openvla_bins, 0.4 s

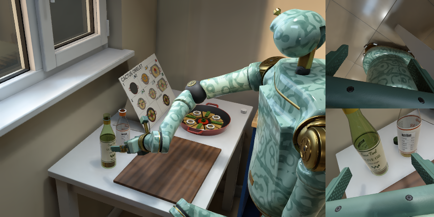R -145 138 1373, -65 10 76, 71 -26 65, 110. L 55 496 1118, -4 89 46, 4 -46 89, 110. Base. Camera 1662, 4 -89 -46

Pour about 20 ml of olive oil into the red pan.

108 134 130 140 118 126 255 128 128 128 128 128 128 255 128 128 128
